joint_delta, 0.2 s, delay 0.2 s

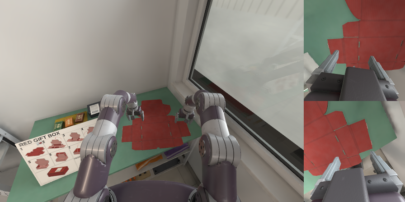R joints 6 53 12 73 5 39 -5, 563 -226 140, 5 5 -100, -8 -100 -5, 94. L joints -6 64 1 67 5 44 -3, 593 124 133, 4 -6 -100, -9 -99 6, 94. Torso joints 790. Base. Camera 26 -1 870, 72 1 -69, 1 -100 0

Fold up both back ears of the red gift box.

R499493503507500495501500 L501494503508501495498500 B569432578
